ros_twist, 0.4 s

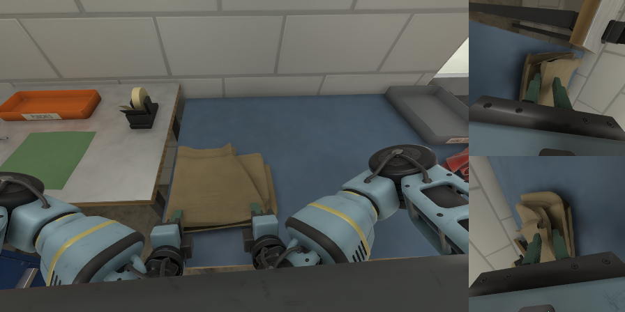R 361 -72 856, 82 4 -57, -57 -2 -82, 23. L 354 123 856, 82 3 -57, 57 2 82, 24. Base. Head -4 52. Camera 177 -5 1332, 62 -4 -79, -7 -100 0

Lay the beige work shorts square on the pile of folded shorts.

right_twist: {linear: {x: -0.003, y: -0.001, z: 0.002}, angular: {x: 0.00, y: 0.00, z: 0.00}}
right_gripper: {position: 0.020}
left_twist: {linear: {x: -0.001, y: 0.004, z: 0.005}, angular: {x: 0.00, y: 0.00, z: 0.00}}
left_gripper: {position: 0.024}
cmd_vel: {linear: {x: 0.000, y: 0.000}, angular: {z: 0.000}}
head: {pan: 0.00, tilt: 0.00}
